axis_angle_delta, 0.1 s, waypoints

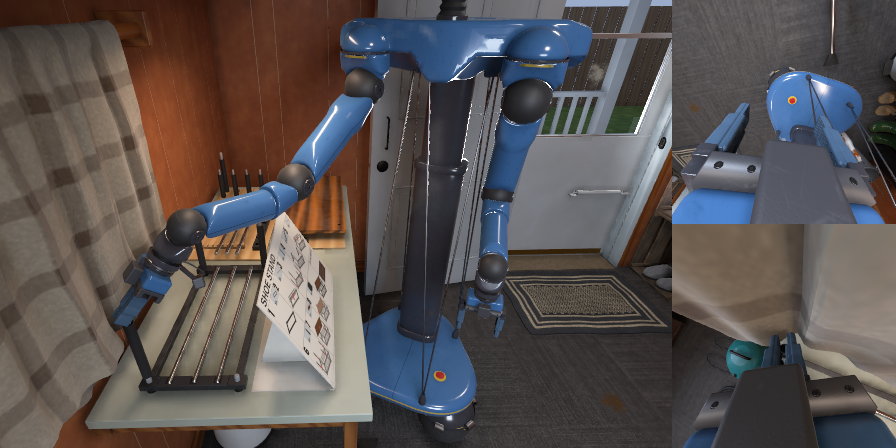R 829 -428 1008, 58 -38 -71, -55 -84 0, 10. L 232 231 713, 0 0 -100, 10 -100 0, 94. Base. Camera 1154 204 1549, -78 -37 -50, -43 90 -1

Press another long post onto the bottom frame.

right position: 0.1 -0.1 -1.2; rotation: 0.66 0.75 -0.06 0.4; gripper: 0.0
left position: 0.0 0.0 0.1; rotation: 0.10 0.95 0.28 0.3
base: -0.1 0.0 0.0
